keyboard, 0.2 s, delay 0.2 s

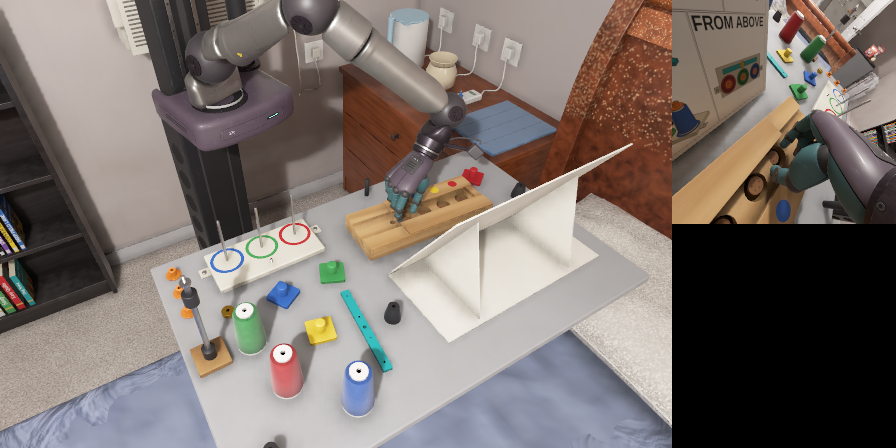R 151 709 796, -1 100 0, -75 -1 -67, 16, tips 15 25 124, 15 69 125, 7 43 71, -10 40 62, -22 39 57. Base. Camera 754, -1 68 73, 100 1 0

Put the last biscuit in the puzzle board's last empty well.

> r9 w1 ring 0 0 1
